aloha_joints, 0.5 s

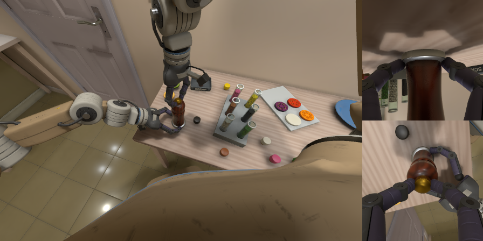R joints 134 5 -116 105 -58 35 65, 348 -92 155, 0 0 -100, -58 82 0, 15, tips 0 -16 145, 0 16 146. L joints 68 19 -86 99 -39 -6 -26, 346 -82 17, 0 -79 -62, 100 -1 1, 50, tips 0 34 146, 0 -32 146. Torso joints 468. Base. Head -18 59. Camera 88 -20 471, 49 -16 -86, -30 -95 0
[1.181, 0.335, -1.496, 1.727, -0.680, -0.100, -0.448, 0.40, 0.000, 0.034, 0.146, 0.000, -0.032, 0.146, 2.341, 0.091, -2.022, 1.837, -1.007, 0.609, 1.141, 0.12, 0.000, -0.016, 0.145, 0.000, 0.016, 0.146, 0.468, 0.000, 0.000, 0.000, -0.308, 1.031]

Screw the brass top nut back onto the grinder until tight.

[1.178, 0.332, -1.499, 1.723, -0.682, -0.101, -0.449, 0.37, 0.000, 0.032, 0.145, 0.000, -0.030, 0.146, 2.292, 0.105, -1.953, 1.816, -1.102, 0.592, 1.636, 0.00, 0.000, 0.013, 0.129, 0.000, -0.028, 0.117, 0.468, 0.000, 0.000, 0.000, -0.308, 1.029]
